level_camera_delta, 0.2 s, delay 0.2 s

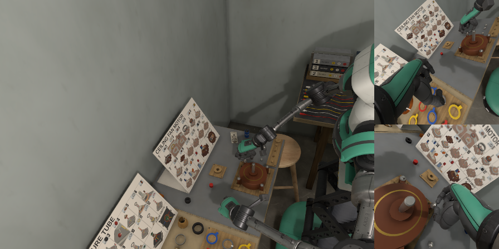R 142 1175 901, 0 100 0, -98 0 22, 1, tips 14 35 107, 18 57 108, 7 45 63, -10 43 56, -22 42 51. L 54 1047 540, 16 98 8, 52 -1 -85, 31, tips 16 -15 107, 16 -78 108, 6 -44 75, -10 -40 66, -22 -39 59. Base. Camera 1235, -9 70 71, 99 13 0

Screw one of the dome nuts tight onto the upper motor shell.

R502501495500518499499t508523483i505479485m500500500r500500500l500500500 L500500499500500500501t500500501i500500501m499500500r500500500l500500500 B500500500
